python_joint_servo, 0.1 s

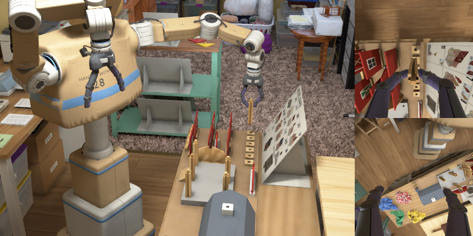R joints 158 18 -126 93 -84 61 57, 336 -233 535, 0 0 -100, 0 100 0, 126, tips 0 -74 146, 0 74 147. L joints 97 60 -120 51 -73 18 -67, 368 610 186, -1 -1 -100, 87 50 -1, 13, tips 0 15 146, 0 -15 146. Torso joints 621. Base. Camera 1391 -1186 1181, -56 69 -46, 78 62 -1
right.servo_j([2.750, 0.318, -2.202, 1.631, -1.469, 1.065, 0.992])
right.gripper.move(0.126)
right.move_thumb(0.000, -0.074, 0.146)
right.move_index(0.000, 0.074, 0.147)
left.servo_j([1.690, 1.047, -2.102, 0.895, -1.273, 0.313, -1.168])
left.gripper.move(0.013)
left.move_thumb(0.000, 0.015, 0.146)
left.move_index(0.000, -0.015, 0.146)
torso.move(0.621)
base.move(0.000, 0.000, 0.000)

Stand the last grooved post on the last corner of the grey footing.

right.servo_j([2.750, 0.317, -2.203, 1.630, -1.469, 1.065, 0.992])
left.servo_j([1.690, 1.046, -2.018, 1.083, -1.304, 0.221, -0.995])
left.gripper.move(0.000)
left.move_thumb(0.000, 0.002, 0.140)
left.move_index(0.000, 0.003, 0.138)
